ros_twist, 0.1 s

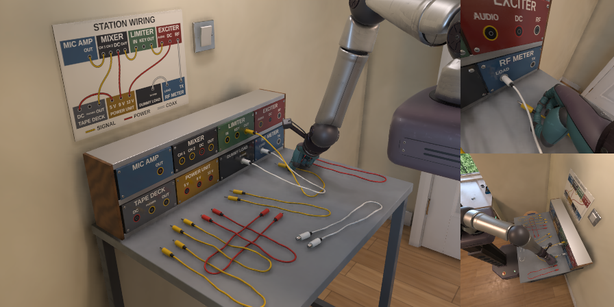R 577 -234 -4, 41 19 -89, 42 -91 0, 0, tips 18 39 105, 19 52 107, 7 43 64, -10 41 58, -21 41 52. Base. Camera -76 785 594, 61 -68 -41, -76 -65 -3

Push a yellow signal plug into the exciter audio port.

twist: {linear: {x: -0.086, y: -0.044, z: 0.020}, angular: {x: 0.00, y: 0.00, z: 0.00}}
gripper: {position: 0.000}
thumb: {thumb_x: 0.000, thumb_y: 0.000, thumb_z: 0.000}
index: {index_x: 0.000, index_y: 0.000, index_z: 0.000}
middle: {middle_x: 0.000, middle_y: 0.000, middle_z: 0.000}
ring: {ring_x: 0.000, ring_y: 0.000, ring_z: 0.000}
little: {little_x: 0.000, little_y: 0.000, little_z: 0.000}
cmd_vel: {linear: {x: 0.000, y: 0.000}, angular: {z: 0.00}}
